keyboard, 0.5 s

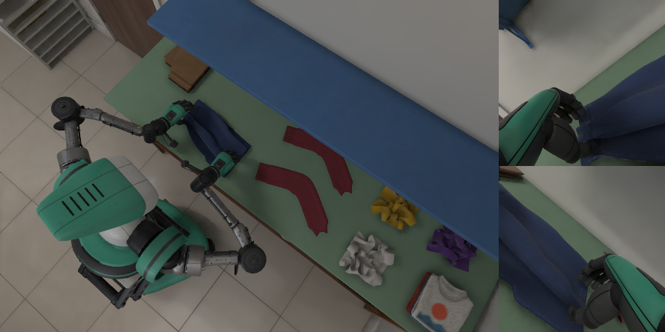R -103 1185 353, 16 97 20, 58 -26 77, 43, tips 15 18 124, 21 76 125, 4 76 126, -12 76 122, -28 78 109. L -274 1187 573, 31 87 39, -53 50 -69, 43, tips 15 -18 124, 21 -76 126, 4 -76 125, -13 -76 121, -27 -78 109. Base. Camera 1219, 0 96 27, 100 0 0

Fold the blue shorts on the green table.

R> d5 r23 w15 k5 q7 j3 L> d13 r18 k7 e7 j7
